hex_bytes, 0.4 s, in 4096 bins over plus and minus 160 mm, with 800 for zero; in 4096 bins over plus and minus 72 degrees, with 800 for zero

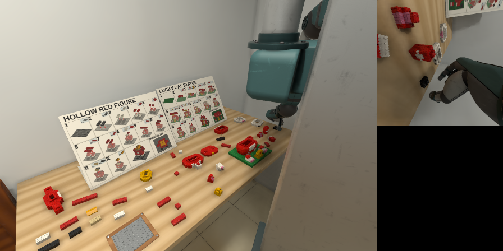R 500 485 931, 61 69 38, -53 0 85, 23, tips 15 20 124, 15 73 125, 6 44 74. Base. Camera 533, -1 47 88, 100 3 0

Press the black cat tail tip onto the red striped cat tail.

85B80884A80881580CC33800800800800800800800800800800800800
